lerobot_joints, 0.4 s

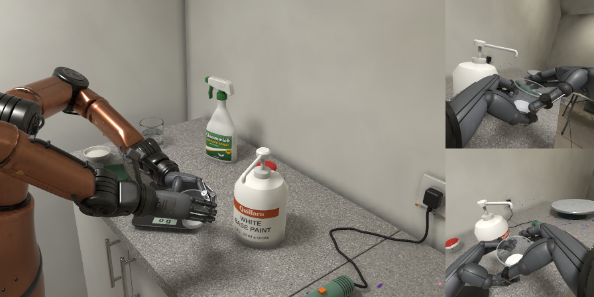R joints -44 79 21 86 -6 -24 35, 272 461 1033, -41 73 -55, 87 50 1, 81, tips 13 -11 103, 17 86 105, 3 89 105, -11 90 102. L joints -34 -83 -103 130 56 7 -105, 262 466 1007, 81 -42 -41, -53 -82 -20, 58, tips 12 -7 105, 18 -80 107, 3 -75 105, -11 -74 102. Torso joints 217. Camera 962 20 1575, -71 54 -45, 60 80 1
{"right_j1.pos": -43.7, "right_j2.pos": 78.5, "right_j3.pos": 20.9, "right_j4.pos": 86.1, "right_j5.pos": -6.4, "right_j6.pos": -23.5, "right_j7.pos": 35.4, "right_grip.pos": 100, "right_thumb_x.pos": 12.8, "right_thumb_y.pos": -10.8, "right_thumb_z.pos": 102.8, "right_index_x.pos": 17.5, "right_index_y.pos": 85.5, "right_index_z.pos": 105.4, "right_middle_x.pos": 3.2, "right_middle_y.pos": 89.3, "right_middle_z.pos": 105.5, "right_ring_x.pos": -10.9, "right_ring_y.pos": 90.2, "right_ring_z.pos": 101.8, "left_j1.pos": -34.3, "left_j2.pos": -83.5, "left_j3.pos": -103.0, "left_j4.pos": 129.7, "left_j5.pos": 56.2, "left_j6.pos": 7.3, "left_j7.pos": -104.8, "left_grip.pos": 71, "left_thumb_x.pos": 12.2, "left_thumb_y.pos": -7.2, "left_thumb_z.pos": 104.8, "left_index_x.pos": 17.5, "left_index_y.pos": -79.6, "left_index_z.pos": 107.0, "left_middle_x.pos": 3.3, "left_middle_y.pos": -75.1, "left_middle_z.pos": 105.3, "left_ring_x.pos": -10.5, "left_ring_y.pos": -74.5, "left_ring_z.pos": 102.1, "t1.pos": 217.4}

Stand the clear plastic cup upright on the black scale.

{"right_j1.pos": -35.8, "right_j2.pos": 68.1, "right_j3.pos": 23.0, "right_j4.pos": 98.1, "right_j5.pos": -9.8, "right_j6.pos": -23.1, "right_j7.pos": 35.7, "right_grip.pos": 100, "right_thumb_x.pos": 12.9, "right_thumb_y.pos": -11.4, "right_thumb_z.pos": 103.1, "right_index_x.pos": 18.0, "right_index_y.pos": 88.8, "right_index_z.pos": 104.8, "right_middle_x.pos": 3.3, "right_middle_y.pos": 89.2, "right_middle_z.pos": 105.4, "right_ring_x.pos": -10.7, "right_ring_y.pos": 89.5, "right_ring_z.pos": 102.3, "left_j1.pos": -27.2, "left_j2.pos": -81.7, "left_j3.pos": -104.6, "left_j4.pos": 130.3, "left_j5.pos": 60.0, "left_j6.pos": 11.7, "left_j7.pos": -108.1, "left_grip.pos": 53, "left_thumb_x.pos": 12.4, "left_thumb_y.pos": -10.8, "left_thumb_z.pos": 104.8, "left_index_x.pos": 17.6, "left_index_y.pos": -81.3, "left_index_z.pos": 106.0, "left_middle_x.pos": 3.3, "left_middle_y.pos": -74.8, "left_middle_z.pos": 105.3, "left_ring_x.pos": -10.5, "left_ring_y.pos": -74.3, "left_ring_z.pos": 102.1, "t1.pos": 217.1}
